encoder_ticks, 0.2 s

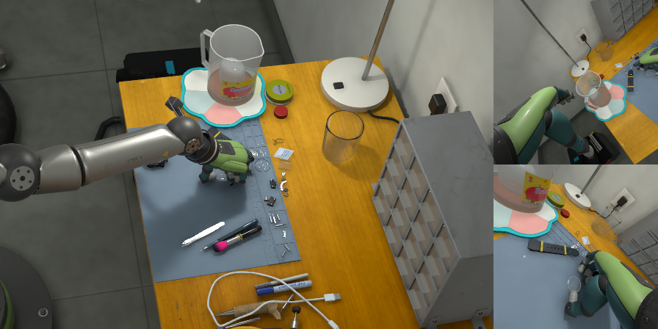R joints 48 -2 -49 38 25 -42 16, 694 1 737, 0 0 -100, 94 34 0, 23, tips 16 20 106, 17 73 107, 6 43 75, -10 40 66, -21 39 60. L joints 34 39 -22 108 33 -89 30, 574 280 981, 0 0 -100, -100 -3 0, 96, tips 15 12 123, 21 -106 124, 4 -106 125, -13 -107 122, -28 -104 102. Camera 564 -1006 2131, 10 59 -80, 99 -5 9
2599,2025,1490,2478,2329,1575,2225,23,16,20,106,17,73,107,6,43,75,-10,40,66,-21,39,60,2431,2492,1793,3282,2424,1039,2392,96,15,12,123,21,-106,124,4,-106,125,-13,-107,122,-28,-104,102

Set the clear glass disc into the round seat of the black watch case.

2596,2026,1490,2479,2328,1573,2227,18,17,23,106,17,69,108,6,43,75,-10,40,66,-20,39,60,2431,2492,1793,3281,2424,1039,2392,96,15,12,123,21,-106,124,4,-106,125,-13,-107,122,-28,-104,102
